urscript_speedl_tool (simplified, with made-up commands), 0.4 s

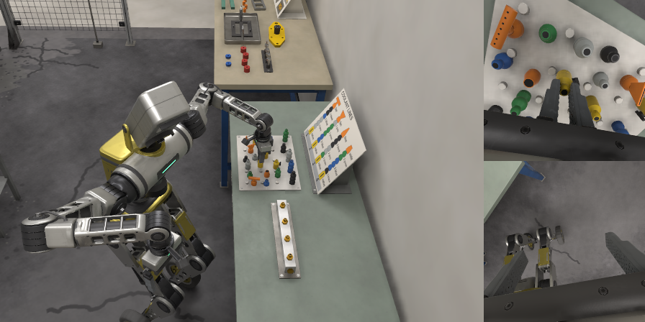R -177 1099 677, 0 100 0, -50 0 -86, 110. L 131 1363 1420, 0 100 0, -26 0 97, 14. Base. Camera 2193, 2 70 72, 100 -3 0

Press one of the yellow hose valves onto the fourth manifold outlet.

right: speedl(in_tool([0.000, 0.000, 0.000, 0.00, 0.00, 0.00]), a=5)
right: rq_move(0)
left: speedl(in_tool([0.008, -0.126, -0.098, 0.00, -0.01, -0.32]), a=5)
left: rq_move(255)
set_base([0.000, 0.000, 0.000])
